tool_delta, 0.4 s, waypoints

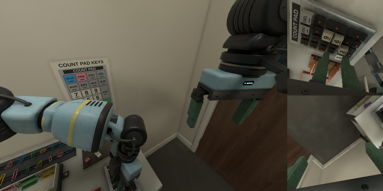R 174 167 175, 0 100 0, -100 0 -9, 110. L -87 414 141, -28 93 -24, 66 0 -75, 23. Base. Camera 472, 0 49 87, 100 0 0

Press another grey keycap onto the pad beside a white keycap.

R500500500 L498407493472500429500 B500500500
